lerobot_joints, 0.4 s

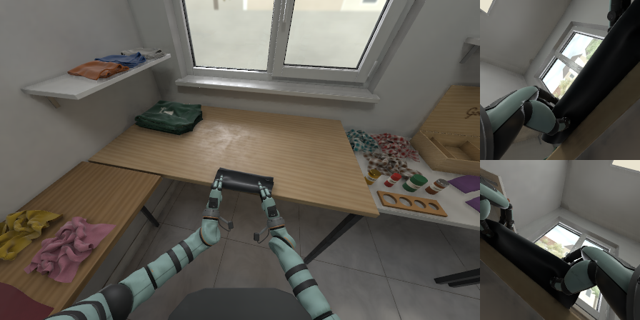R joints 0 0 -17 84 -4 36 -16, 492 -86 872, 93 23 -28, 27 7 96, 15, tips 14 34 103, 17 77 108, 3 46 107. L joints 19 16 -47 77 -93 -61 146, 530 83 872, 95 -10 -28, -28 3 -96, 15, tips 14 -34 103, 18 -74 108, 3 -48 107. Torso joints 291. Base. Head 0 40. Camera 117 0 1423, 71 0 -70, 0 -100 0
{"right_j1.pos": 0.5, "right_j2.pos": -0.4, "right_j3.pos": -17.2, "right_j4.pos": 83.8, "right_j5.pos": -4.2, "right_j6.pos": 36.0, "right_j7.pos": -16.5, "right_grip.pos": 18, "right_thumb_x.pos": 13.8, "right_thumb_y.pos": 34.1, "right_thumb_z.pos": 103.4, "right_index_x.pos": 17.3, "right_index_y.pos": 77.0, "right_index_z.pos": 107.5, "right_middle_x.pos": 2.7, "right_middle_y.pos": 46.3, "right_middle_z.pos": 107.2, "left_j1.pos": 19.2, "left_j2.pos": 16.3, "left_j3.pos": -46.7, "left_j4.pos": 76.5, "left_j5.pos": -93.0, "left_j6.pos": -61.2, "left_j7.pos": 145.8, "left_grip.pos": 18, "left_thumb_x.pos": 13.6, "left_thumb_y.pos": -33.6, "left_thumb_z.pos": 103.5, "left_index_x.pos": 17.6, "left_index_y.pos": -74.4, "left_index_z.pos": 107.8, "left_middle_x.pos": 3.1, "left_middle_y.pos": -47.9, "left_middle_z.pos": 107.2, "t1.pos": 291.3, "forward.pos": 0.0, "left.pos": 0.0, "turn_left.pos": 0.0, "pan.pos": 0.0, "tilt.pos": 40.1}

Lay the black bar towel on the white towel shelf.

{"right_j1.pos": -0.8, "right_j2.pos": -1.4, "right_j3.pos": -15.7, "right_j4.pos": 98.4, "right_j5.pos": 2.0, "right_j6.pos": 10.4, "right_j7.pos": -10.3, "right_grip.pos": 1, "right_thumb_x.pos": 14.9, "right_thumb_y.pos": 49.0, "right_thumb_z.pos": 97.0, "right_index_x.pos": 16.8, "right_index_y.pos": 73.2, "right_index_z.pos": 108.2, "right_middle_x.pos": 3.8, "right_middle_y.pos": 35.1, "right_middle_z.pos": 102.0, "left_j1.pos": 17.7, "left_j2.pos": 17.0, "left_j3.pos": -40.8, "left_j4.pos": 90.8, "left_j5.pos": -77.0, "left_j6.pos": -46.8, "left_j7.pos": 118.3, "left_grip.pos": 0, "left_thumb_x.pos": 14.5, "left_thumb_y.pos": -49.2, "left_thumb_z.pos": 96.7, "left_index_x.pos": 17.7, "left_index_y.pos": -73.8, "left_index_z.pos": 107.9, "left_middle_x.pos": 3.9, "left_middle_y.pos": -36.4, "left_middle_z.pos": 101.9, "t1.pos": 291.3, "forward.pos": -0.3, "left.pos": -0.1, "turn_left.pos": 0.0, "pan.pos": 0.0, "tilt.pos": 40.1}
